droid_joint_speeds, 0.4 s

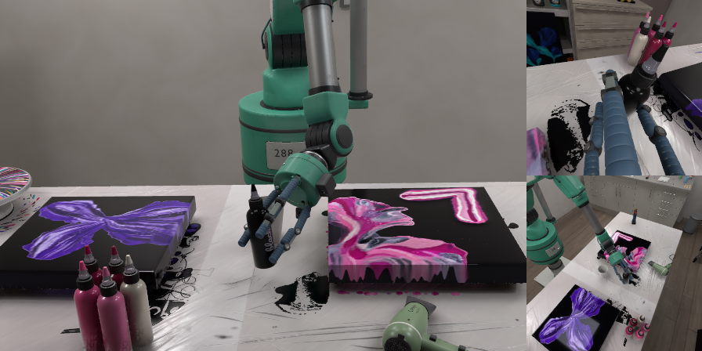R joints -11 27 32 94 51 -48 -75, 916 1 99, 82 -43 -39, -1 -68 73, 61. Torso joints 156. Camera 1948 148 640, -92 -12 -37, -11 99 -6

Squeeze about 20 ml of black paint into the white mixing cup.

[0.02, -0.44, 0.26, 0.29, -0.66, -0.01, 1.05, 0.55, 0.000]
